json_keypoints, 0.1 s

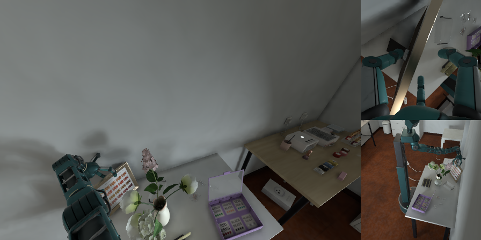R 663 73 217, -18 -46 -87, -91 -25 32, 84, tips 0 -51 153, 43 25 152, -43 25 152. Base. Head -34 31. Camera 105 -49 856, 71 -47 -52, -55 -83 0
{"arm": {"points": [684.4, 128.5, 321.2, 710.8, 86.4, 200.2, 615.6, 60.1, 233.5], "thumb": [0.0, -51.1, 152.6], "index": [43.4, 25.0, 152.1], "middle": [-43.4, 25.1, 152.4]}, "base": [0.0, 0.0, 0.000], "head": [-0.585, 0.547]}

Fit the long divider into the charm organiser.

{"arm": {"points": [685.1, 129.4, 322.1, 711.8, 87.4, 200.9, 615.9, 60.9, 234.5], "thumb": [0.0, -51.6, 152.5], "index": [43.7, 25.3, 152.1], "middle": [-43.9, 24.9, 152.4]}}
